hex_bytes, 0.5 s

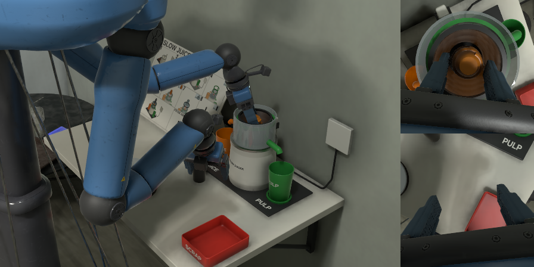R 22 923 1320, 12 91 41, 96 0 -29, 88. L 160 885 1537, 37 93 1, 3 0 -100, 54. Base. Camera 1108, 0 52 85, 100 0 0

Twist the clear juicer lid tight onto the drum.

80080080080080080010882E8184ED7FE7C97FF6BA800800800
